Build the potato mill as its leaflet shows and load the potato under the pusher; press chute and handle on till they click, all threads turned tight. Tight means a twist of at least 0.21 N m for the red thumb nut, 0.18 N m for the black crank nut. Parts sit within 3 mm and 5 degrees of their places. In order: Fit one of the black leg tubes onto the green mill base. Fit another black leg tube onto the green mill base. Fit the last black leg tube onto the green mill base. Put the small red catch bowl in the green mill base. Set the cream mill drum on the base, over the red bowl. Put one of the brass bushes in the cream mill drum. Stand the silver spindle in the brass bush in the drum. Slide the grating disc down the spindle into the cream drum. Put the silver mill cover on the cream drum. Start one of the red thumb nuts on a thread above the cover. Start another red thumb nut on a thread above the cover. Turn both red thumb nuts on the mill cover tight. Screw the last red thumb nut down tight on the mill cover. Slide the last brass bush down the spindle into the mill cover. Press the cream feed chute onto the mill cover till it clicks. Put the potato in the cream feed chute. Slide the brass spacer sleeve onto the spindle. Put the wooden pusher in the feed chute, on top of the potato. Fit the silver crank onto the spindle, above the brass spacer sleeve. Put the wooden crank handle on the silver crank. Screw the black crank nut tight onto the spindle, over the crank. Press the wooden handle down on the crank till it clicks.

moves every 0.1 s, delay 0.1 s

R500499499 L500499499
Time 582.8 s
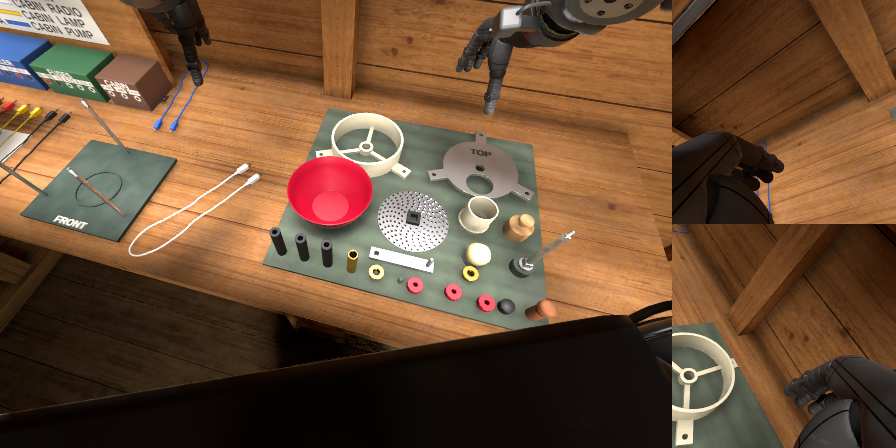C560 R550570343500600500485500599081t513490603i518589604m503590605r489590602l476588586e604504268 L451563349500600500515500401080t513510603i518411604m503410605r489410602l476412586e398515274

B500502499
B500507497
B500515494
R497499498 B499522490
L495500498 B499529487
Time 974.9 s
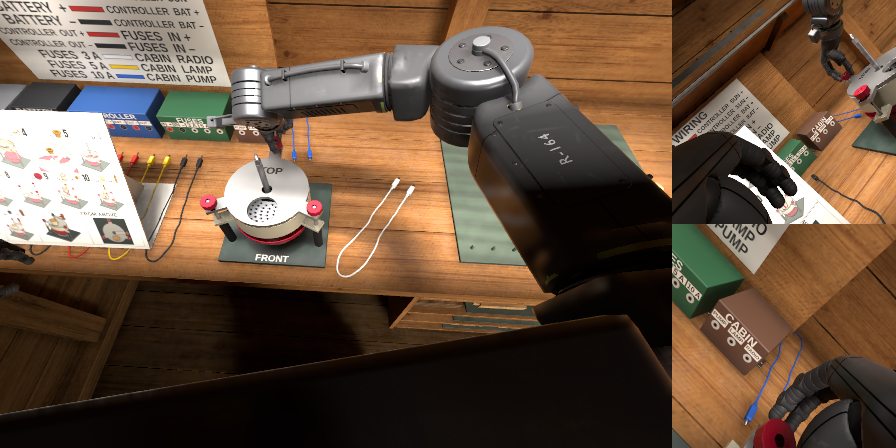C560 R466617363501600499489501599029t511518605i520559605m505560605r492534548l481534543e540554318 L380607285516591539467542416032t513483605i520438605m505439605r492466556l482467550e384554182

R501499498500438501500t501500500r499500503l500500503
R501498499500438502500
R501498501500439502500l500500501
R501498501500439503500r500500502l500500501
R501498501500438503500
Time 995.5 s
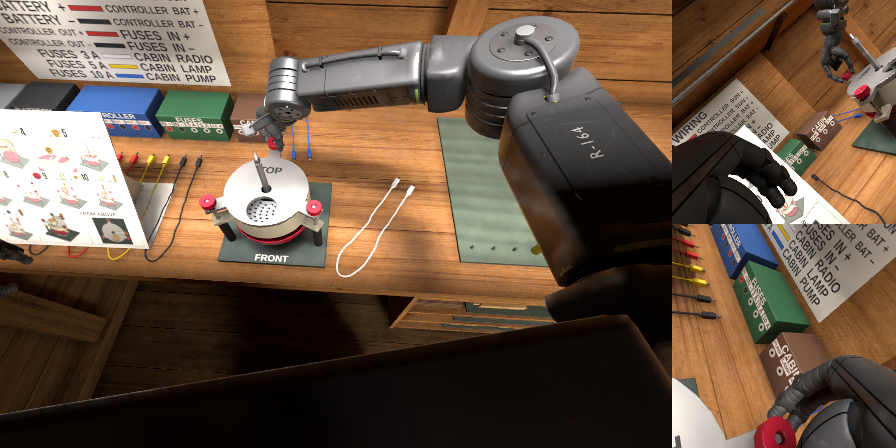C560 R466618363500600499461501592022t511523604i521558605m505557605r492534551l482533546e543551318 L379606285516591539467542416032t513483605i520438605m505439605r492466556l482467550e384553182

R500499500501562500500e447505491
R500499499501552499500t502507498i499496499m500497499r500500499
R501499499501534499500t500501500i500501500m500501500r500500501l500500501
R501499499501506499500t500500499i500502500m500502500e495508498
R501499499501477499500t501499500i500502500m500502500
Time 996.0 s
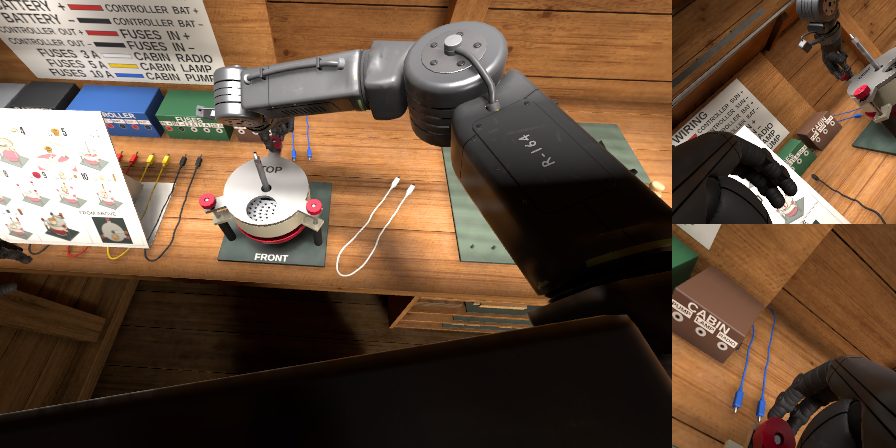C560 R466617363500600499531501595024t510521604i521558605m504557605r492534550l482533545e530553316 L380606285516591539467542416032t513483605i520438605m505439605r492466556l482467550e384553182

R502499500500455500500t501499500i500502500m500502500
R502499499500444500500
R502499499500440501500
R501499499500438501500e540500503
R501498499500438501500t500499500r500500501l500500501
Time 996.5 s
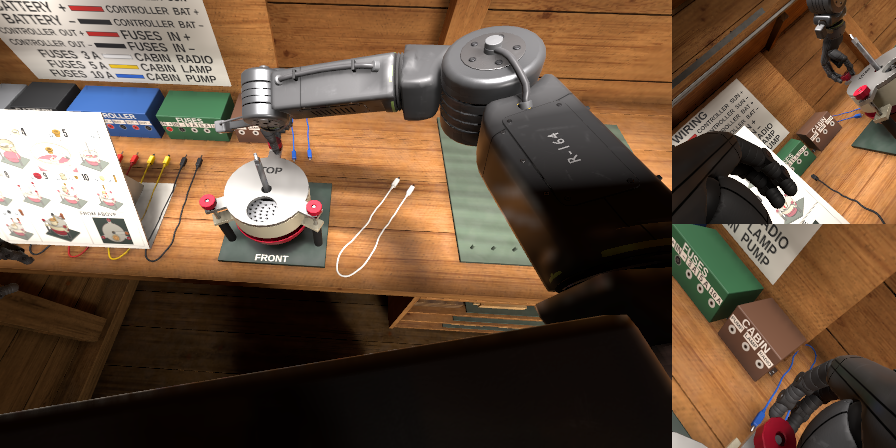C560 R466618363501600499467501594028t511519604i521561605m504560605r492534550l482533546e546554318 L380606285516591539467542416032t513483605i520438605m505439605r492466556l482467550e384553182

R501498499500438501500t501499500r500500503
R501497500501438502500m501500500r500500502l500500501
R501498501501438502500r500500502l500500501
R501498501500438503500l500500501
R501499500499438502500
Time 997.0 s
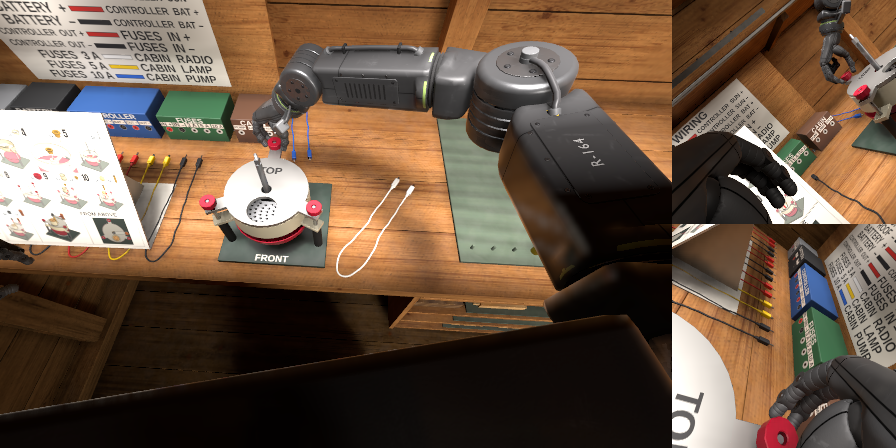C560 R466618363503600500409503541029t512519604i521561605m505560605r492534553l482533547e550559318 L379606285516591539467542416032t513483605i520438605m505439605r492466556l482467550e384554182

R500499498499448503500t500504500i499495500m500496500r500500502l501500503
R500499497500466503500
R500499497500494502500t500504500i499495500m500496500
R502499498501523500500t501501500i500499500m500501500e524495505
R502499499501545499500t501507498i500498499m500499499l500500499
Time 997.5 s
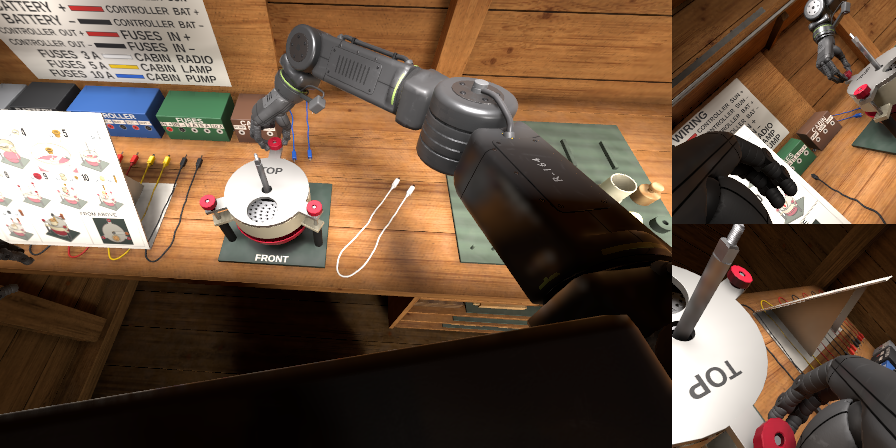C560 R466618363500600500401500484024t512520605i520557606m505557605r492534555l482533550e542566316 L380607285516591539467542416032t513483605i520438605m505439605r492466556l482467550e384553181

R502499498500556500500t502513497i499495499m500496499r500500498l500500498
R501499497500560502500t502515496i498492498m500493498e522465505
R501499497500561502500i498491498r500500497l500500498
R500499497501561502500i499491498m500493498l500500498
R500499498501561501500r500500498
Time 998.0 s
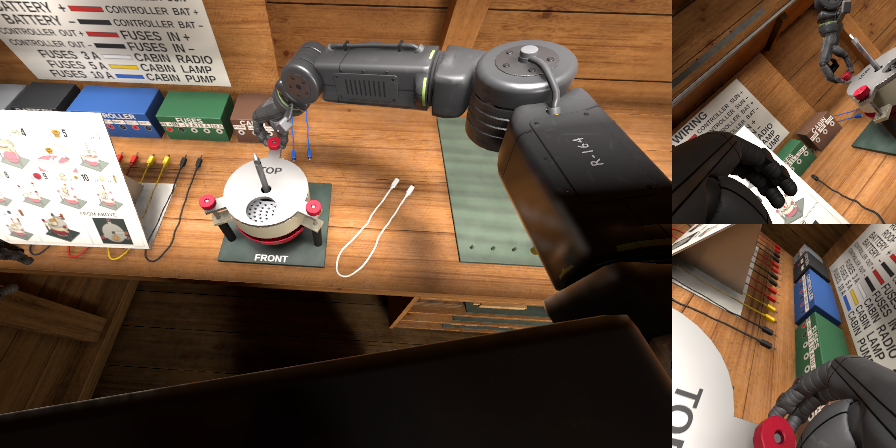C560 R466618363502600499420502560022t511522604i520558606m505557605r492534553l482533548e550553318 L379606285516591539467542416032t513483605i520438605m505439605r492466556l482467550e383553182

R500499499502561501500t504513497r500500498l501500498
R500499499502562501500r500500498e463499497
R500499499502562500500
R500498499501562500500t504514496r500500498l500500498e447504491
R500498499501552499500
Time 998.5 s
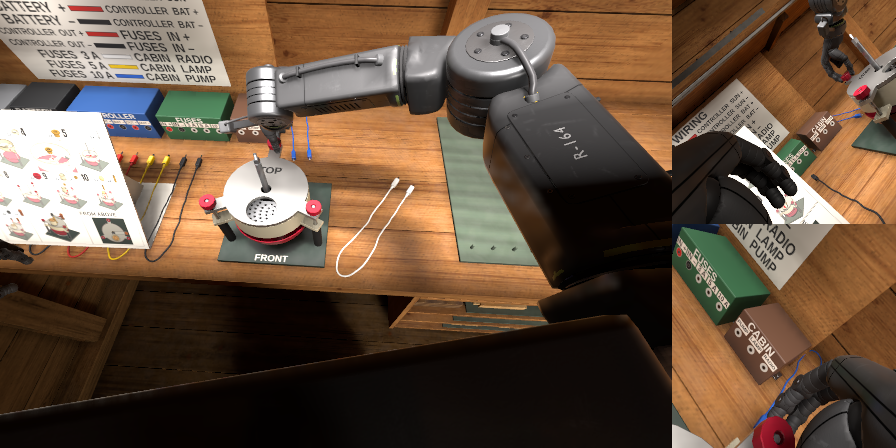C560 R466618363500600499487501599022t511522604i521557605m506556605r492533550l483533545e539552318 L379606285516591539467542416032t513483605i520438605m505439605r492466556l482467550e383553182

R500498499501533499500
hold
R501499499t504516496r499501499l500501499
hold
hold
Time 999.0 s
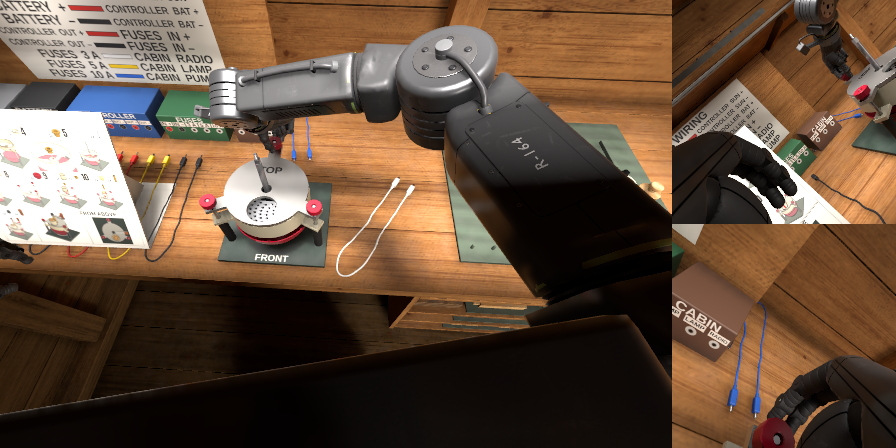C560 R466617363500600500533500595022t511521604i520556605m506556605r492534548l482534543e528553315 L380606285516591539467542416032t513483605i520438605m505439605r492466556l482467550e384553182

R501499499500501500500t504512497i499495498m499496498
R501499499500499500500t501504499i500498499m500499499
R501499499499482500500t500499500i500501500m500501500e516506505
R501499500499463500500t500499500i500501500
R501499499500448500500t500498500i500502500m500502500
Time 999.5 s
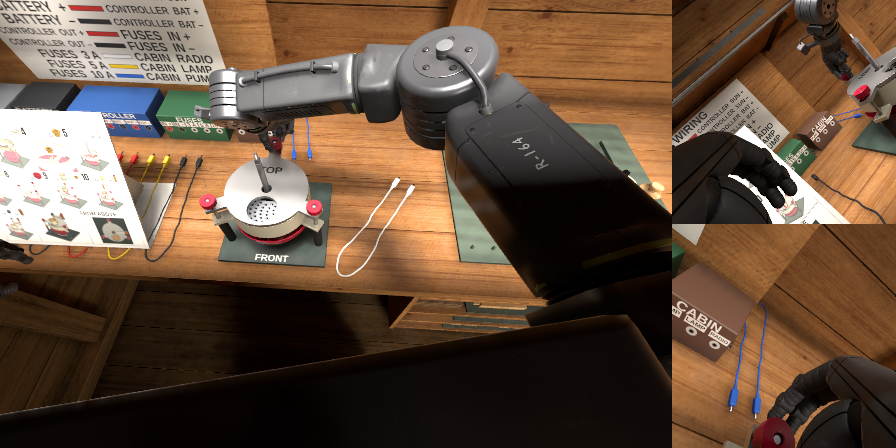C560 R466617363500600500529500596024t511520604i521557605m505557605r491534548l482534543e530553316 L380606285516591539467542416032t513483605i520438605m505439605r492466556l482467550e384553182

R502499499500442501500t500498500i500502500m500502500
R502499498500440501500t500498500i500502500e541499505
R501499498500440501500
R501499499500439501500t501500500i500501500m500501500r500500502l500500501
R502499500500440501500
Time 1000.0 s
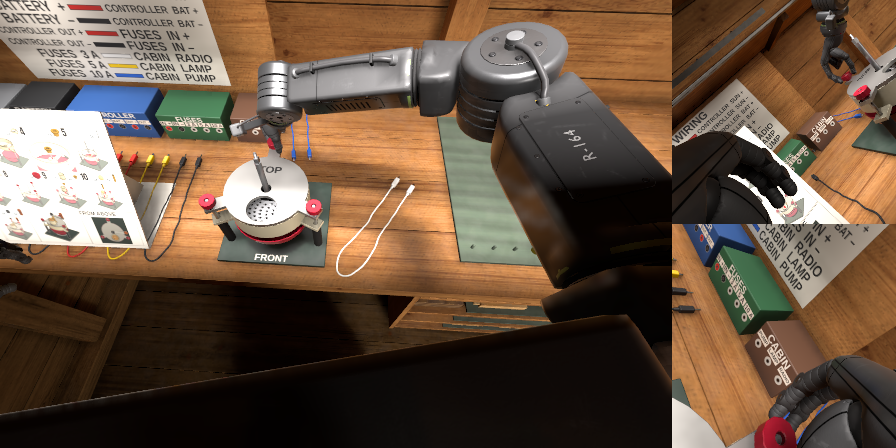C560 R466618363501600499444501583029t511518604i521560605m505559605r491534548l482534543e549554318 L380606285516591539467542416032t513483605i520438605m505439605r492466556l482467550e384553182

R501498501500440501500
R501498501500440502500r500500502l500500501
R501498500500439502500l500500501
R501499499499442503500t501503500i499497500m500498500r500500506l501499506
R500499498500457503500t501505500i499495500m500495500
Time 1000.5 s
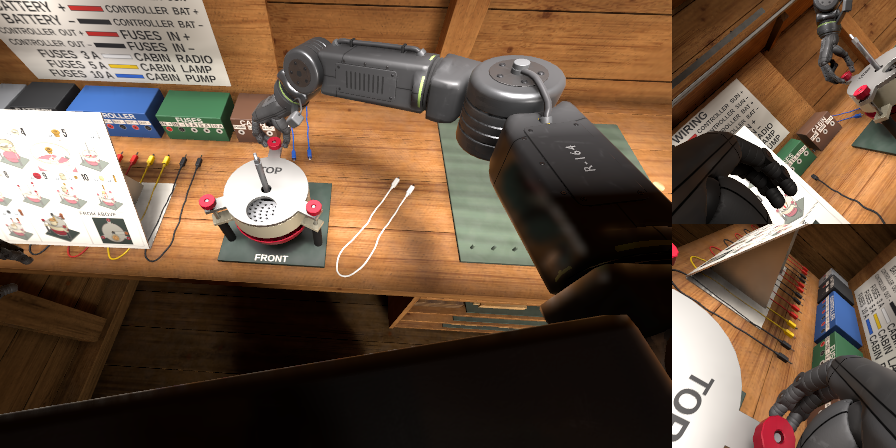C560 R466617363503600500401503511029t512518604i521560605m505560605r491534551l482534545e545564317 L379606285516591539467542416032t513483605i520438605m505439605r492466556l482467550e383553182

R500500497500478502500i499499500
R501500498501509500500t500504500m500501500r500500501l500500501e508497502
R502499498501534499500i500497499m500500499
R503499498500551500500t501509498i500494499m500497499r500500498l500500498e536477506
R502499497500557502500t502513496i499491498m500493498
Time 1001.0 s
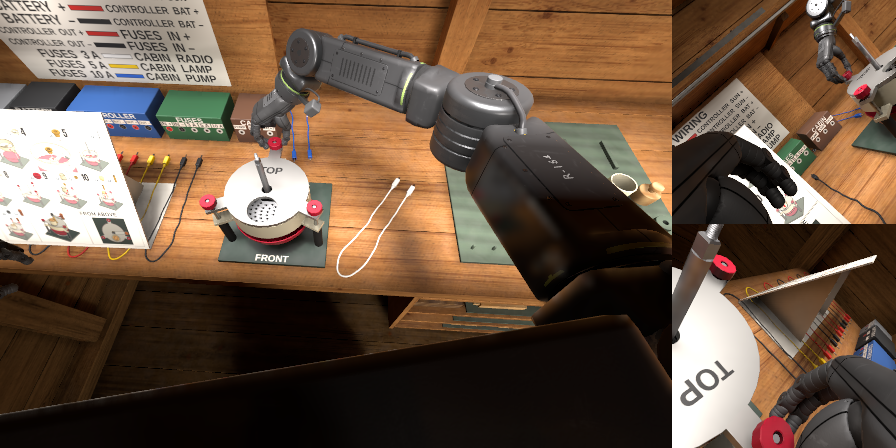C560 R466618363502600500400502507024t512522604i520559605m505558605r492534556l482533550e547563317 L380606284516591539467542416032t513483605i520438605m505439605r492466556l482467550e384553181

R501500497500559502500t503513496m500493498r500500497l501500498
R500499497500560502500t503513497i498490498m500492498l501500498
R500499497501560502500m500493498r500500498
R500498498502560501500t504513497r500500498l500500498
R500498499502561500500t504513496r500500498l500500498e467495497
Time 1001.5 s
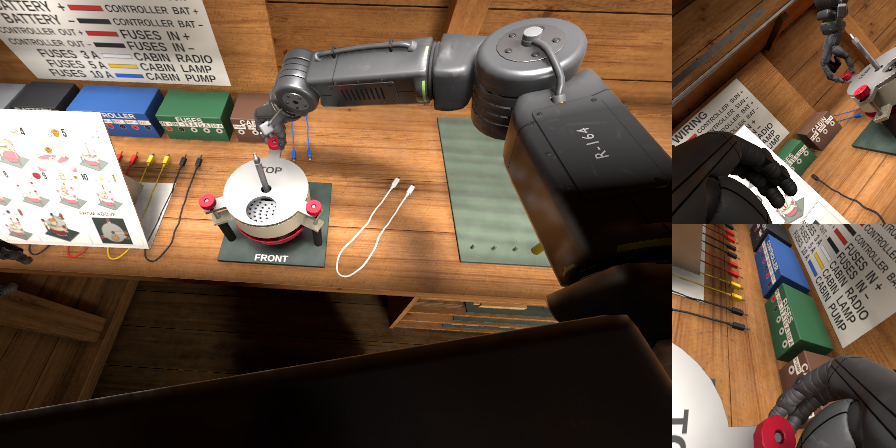C560 R466617363501600498433502574021t511523604i520558605m505556605r492534552l483533547e549552318 L379606285516591539467542416032t513483605i520438605m505439605r492466556l482467550e384553181

R500499499502561500500
R500499499502561500500r500500498l500500498e451501493
R500498499502558500500t503511497i499494498m500496498e450510490
R500498499501543499500t501504500i500498500m500499500r500501500l501500500
R500499499501522499500t500501500i500501500m500501500r500500501l500500501
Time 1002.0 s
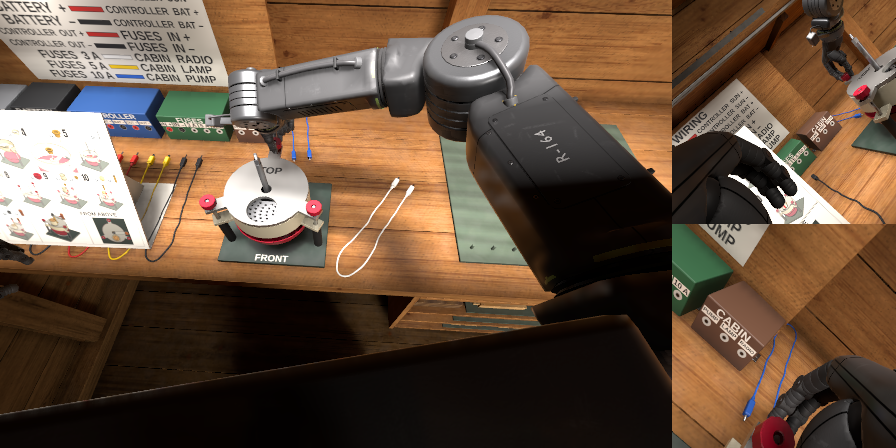C560 R466618363499600499513501599021t511522604i520557605m505555605r492534550l482533544e533552317 L379606285516591539467542416032t513483605i520438605m505439605r492466556l482467550e384553182

R501499499500491499500t501500500i500502500m500502500e507509502
R501499499500465500500t502499500i500503500m500502500
R502499499500449500500t502498500i500503500m500503500
R502499499501442500500e545498507
R501499499501440501500
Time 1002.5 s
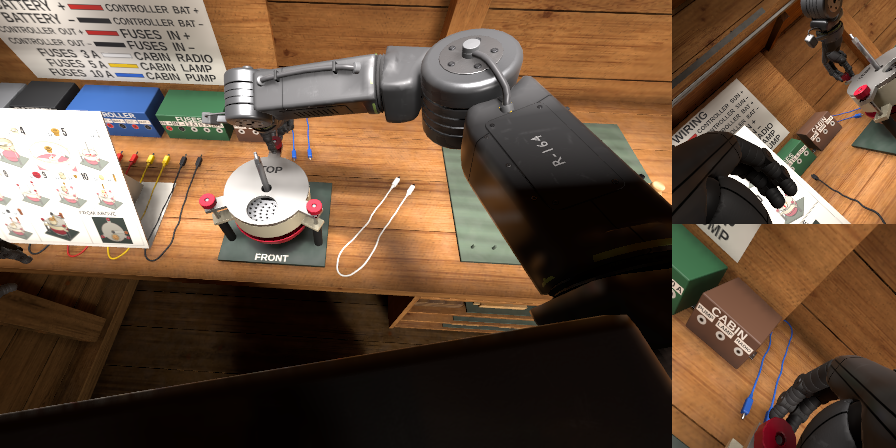C560 R466617363500600499493501600028t512520605i520560606m505559605r492534550l482533545e541554318 L380606285516591539467542416032t513483605i520438605m505439605r492466556l482467550e384553182

R501499499500439501500r500500501l500500501
R501499499499439501500
R502498500500439501500r500500502l500500501
R501498501500440502500l500500501
R501497501501440502500m500499500l500500501
